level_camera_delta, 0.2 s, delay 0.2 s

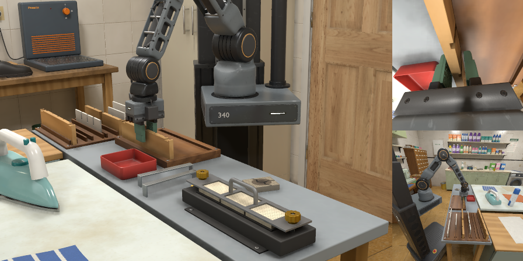R -149 413 1431, 0 100 0, 82 1 57, 24. Base. Camera 460, -1 27 96, 100 2 0

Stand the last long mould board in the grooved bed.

R495457503500500500500 B500500500
